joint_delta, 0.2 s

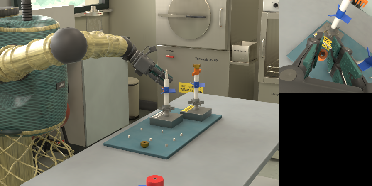R joints 108 26 81 129 49 76 93, 647 115 160, 74 27 -62, 34 -94 0, 19. Torso joints 494. Camera 1335 -1635 627, -41 87 -27, 91 42 -1

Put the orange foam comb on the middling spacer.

R538480521488560583552481
